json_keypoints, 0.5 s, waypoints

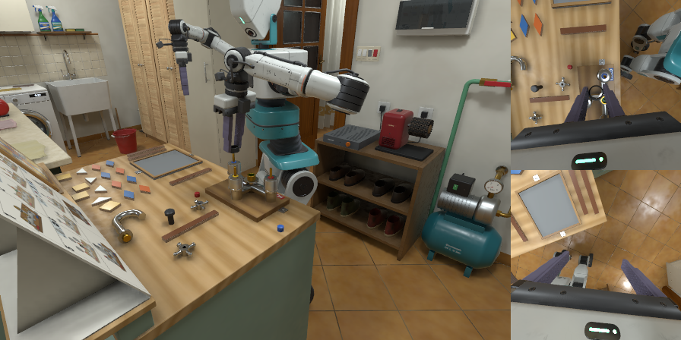R 384 -215 260, 0 0 -100, 0 -100 0, 128. L 282 342 168, 9 -13 -99, -84 -55 0, 35. Base. Camera 441 1185 481, -24 -87 -42, -96 27 -2
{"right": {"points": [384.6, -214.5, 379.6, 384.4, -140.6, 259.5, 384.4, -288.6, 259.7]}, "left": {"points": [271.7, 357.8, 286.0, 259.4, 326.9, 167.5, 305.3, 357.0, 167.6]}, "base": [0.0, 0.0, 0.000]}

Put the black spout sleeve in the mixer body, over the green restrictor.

{"right": {"points": [384.1, -215.2, 379.6, 384.1, -141.2, 259.6, 384.2, -289.2, 259.6]}, "left": {"points": [272.6, 357.3, 286.2, 264.2, 329.3, 167.6, 301.8, 354.0, 167.7]}, "base": [0.0, 0.0, 0.119]}
